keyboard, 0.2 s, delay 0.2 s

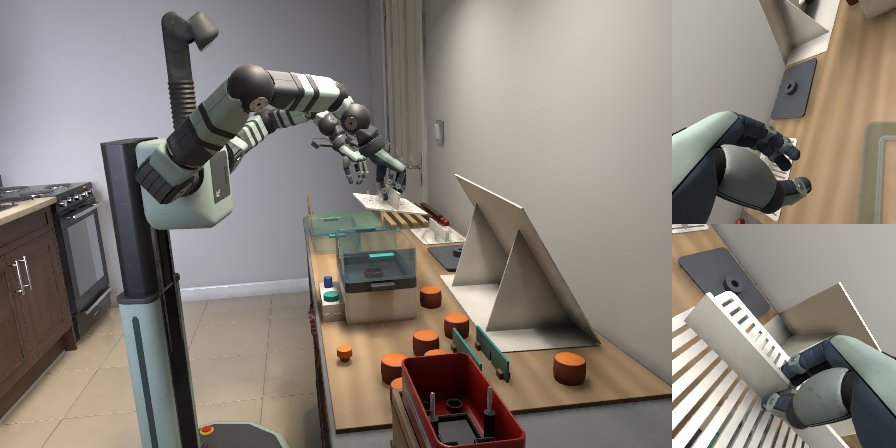R 115 226 1209, -12 99 -4, 99 13 9, 0, tips 12 32 104, 20 45 105, 5 45 105, -9 36 47. L 47 244 1610, 0 100 0, -83 0 56, 16, tips 13 -25 104, 20 -54 105, 5 -53 105, -8 -34 55. Base. Camera 462, -1 23 97, 100 6 0

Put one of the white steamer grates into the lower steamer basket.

R> a13 r4 s45 k1 j2
